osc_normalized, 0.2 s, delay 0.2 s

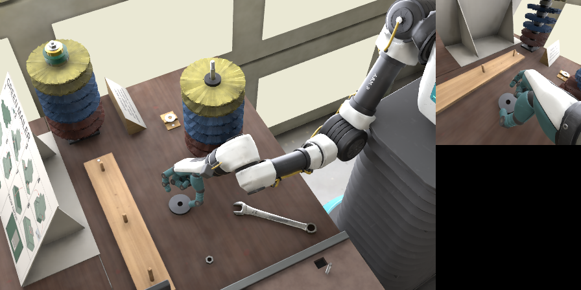R 632 -265 50, 46 17 -87, 35 -94 0, 38, tips 15 10 114, 15 83 115, 6 44 74, -10 40 66, -21 39 60. Base. Camera 942 383 1242, -32 -49 -81, -83 55 0

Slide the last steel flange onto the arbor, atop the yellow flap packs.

[0.001, 0.000, -0.025, 0.005, -0.005, -0.013, 0.20, 0.000, 0.000, 0.000, 0.000, 0.000, 0.000, 0.000, 0.000, 0.000, 0.000, 0.000, 0.000, 0.000, 0.000, 0.000, 0.000, 0.000, 0.000]
